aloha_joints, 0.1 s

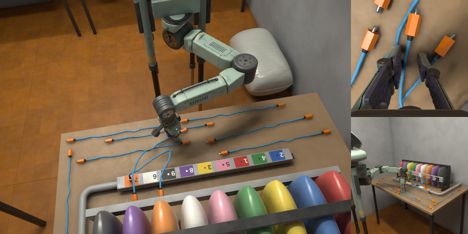R joints -43 93 87 118 -96 -97 164, 627 -95 25, -5 9 -99, 86 51 0, 26. Torso joints 600. Base. Camera 1200 -120 1078, -53 4 -85, 16 99 -5
[-0.755, 1.623, 1.515, 2.060, -1.668, -1.698, 2.868, 0.22, 0.600, 0.000, 0.000, 0.000]

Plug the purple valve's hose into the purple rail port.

[-0.800, 1.629, 1.524, 2.099, -1.669, -1.684, 2.874, 0.22, 0.599, 0.000, 0.000, 0.000]
